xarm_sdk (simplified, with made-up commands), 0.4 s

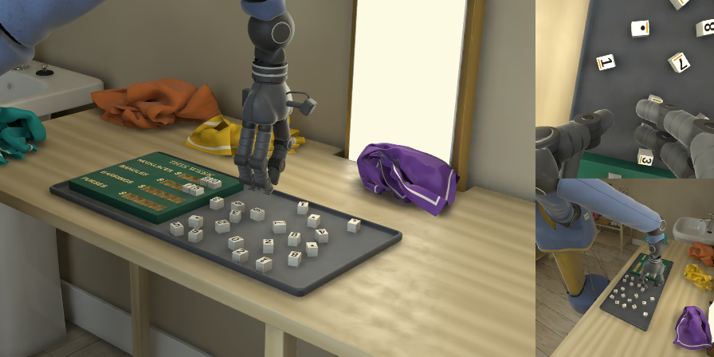R 634 -539 69, 1 1 -100, -97 23 0, 22, tips 0 -23 177, 15 21 178, -15 22 178. Base. Camera -769 -947 629, 90 26 -36, 29 -96 2
arm.set_servo_cartesian([634.0, -538.6, 68.9, -179.8, 0.6, -103.4])
arm.set_gripper_position(124)
arm.move_thumb(0.0, -23.1, 177.0)
arm.move_index(15.2, 21.4, 178.1)
arm.move_middle(-15.2, 21.9, 177.7)
base.move(0.0, 0.0, 0.0)

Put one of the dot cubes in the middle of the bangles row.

arm.set_servo_cartesian([607.8, -615.6, 58.5, -179.7, -0.1, -114.5])
arm.set_gripper_position(123)
arm.move_thumb(0.0, -22.8, 177.0)
arm.move_index(15.2, 21.3, 177.7)
arm.move_middle(-15.2, 22.1, 177.7)
base.move(0.0, 0.1, 0.0)
